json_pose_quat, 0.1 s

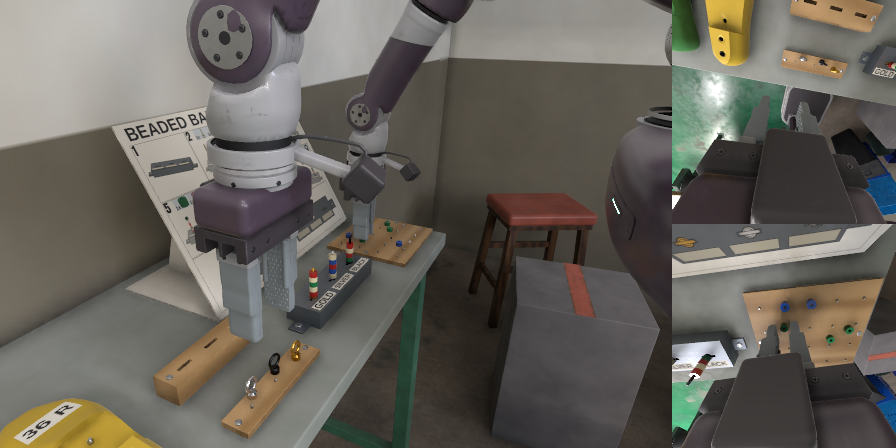R 518 -186 33, 1 0 -100, 8 -100 0, 18. L 416 269 159, 1 0 -100, 0 -100 0, 40. Base. Camera 206 540 389, 42 -82 -40, -89 -46 1
{"right": {"position": [0.518, -0.186, 0.033], "rotation": [0.001, 0.999, 0.042, 0.004], "gripper": 0.018}, "left": {"position": [0.416, 0.269, 0.159], "rotation": [0.001, -1.000, 0.000, -0.005], "gripper": 0.040}, "base": [0.000, 0.000, 0.000]}

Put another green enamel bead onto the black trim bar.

{"right": {"position": [0.519, -0.186, 0.025]}}
